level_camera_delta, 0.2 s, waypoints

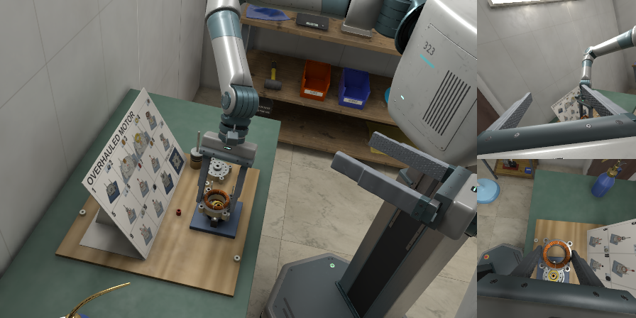R 49 802 697, -11 92 -39, -97 -1 25, 75. L 233 392 461, -76 7 65, 64 27 72, 128. Base. Camera 1783, 9 68 73, 99 -13 0

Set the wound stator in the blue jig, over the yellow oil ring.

R510495555500494499490 L500500501500500500500 B500500500
